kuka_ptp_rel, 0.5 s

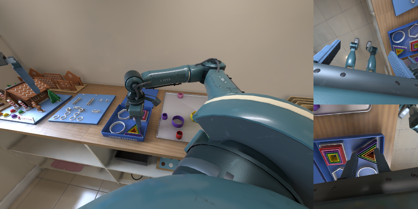R joints 87 62 -89 123 -92 89 17, 377 -241 97, 0 0 -100, -69 72 0, 38. L joints 123 12 -104 64 -58 98 -129, 512 57 323, 0 0 -100, 0 -100 0, 110. Torso joints 391. Base. Head -46 40. Camera 89 -61 478, 53 -55 -64, -72 -70 0

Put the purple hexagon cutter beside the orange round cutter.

R: PTP_REL {A1 -1.84, A2 13.35, A3 0.66, A4 -1.33, A5 -0.46, A6 -0.97, A7 -33.34}
L: PTP_REL {A1 -0.04, A2 0.01, A3 -0.02, A4 -0.06, A5 -0.01, A6 0.00, A7 -0.07}
